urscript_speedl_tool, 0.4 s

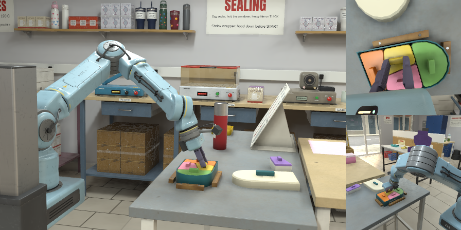R 103 353 1349, 41 91 -9, -21 0 -98, 29. Camera 410, 0 15 99, 100 -2 0

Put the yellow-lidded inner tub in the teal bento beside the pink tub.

speedl(in_tool([0.000, 0.000, 0.000, 0.01, -0.02, 0.00]), a=5)
rq_move(101)
